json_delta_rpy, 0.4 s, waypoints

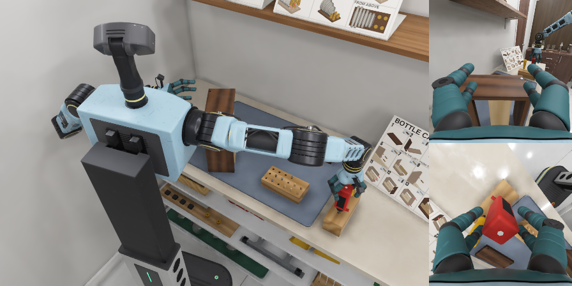R 262 -634 201, 0 1 -100, -50 86 1, 55, tips 19 -36 131, 19 36 131, -19 36 131, -19 -36 131. L 413 23 383, 30 -95 -1, -95 -30 0, 87, tips 19 52 131, 19 -51 131, -19 -52 131, -19 51 131. Base. Camera -631 -593 1291, 63 32 -71, 38 -92 -8

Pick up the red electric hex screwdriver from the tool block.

{"right": {"position": {"x": -0.4, "y": 0.0, "z": -47.2}, "rotation": {"roll": -0.3, "pitch": -0.1, "yaw": 0.0}, "grip": 0.50, "thumb": {"thumb_x": 0.0, "thumb_y": -0.1, "thumb_z": 0.0}, "index": {"index_x": 0.0, "index_y": 0.2, "index_z": 0.0}, "middle": {"middle_x": 0.0, "middle_y": 0.2, "middle_z": 0.0}, "ring": {"ring_x": 0.0, "ring_y": -0.2, "ring_z": 0.0}}, "left": {"position": {"x": -0.1, "y": 0.2, "z": 0.0}, "rotation": {"roll": -0.1, "pitch": 0.0, "yaw": 0.0}, "thumb": {"thumb_x": 0.0, "thumb_y": 0.1, "thumb_z": 0.0}, "index": {"index_x": 0.0, "index_y": -0.4, "index_z": 0.0}, "middle": {"middle_x": 0.0, "middle_y": 0.1, "middle_z": 0.0}, "ring": {"ring_x": 0.0, "ring_y": 0.8, "ring_z": -0.1}}, "base": {"forward": 0.1, "left": 0.1, "turn_left": 0.0}}
